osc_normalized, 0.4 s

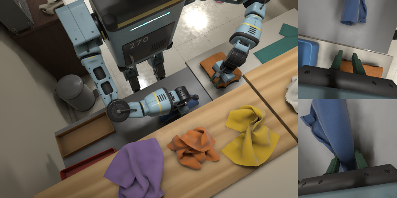R 365 21 30, 1 -1 -100, 100 -1 1, 40. L 343 263 107, -1 -26 -97, -100 1 1, 28. Base. Camera 610 -234 1045, -35 13 -93, 47 88 -6

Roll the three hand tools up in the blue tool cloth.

[0.001, 0.000, 0.011, 0.000, 0.000, 0.000, 0.33, 0.000, 0.000, 0.000, 0.000, 0.000, 0.000, 0.49, 0.000, 0.000, 0.000]
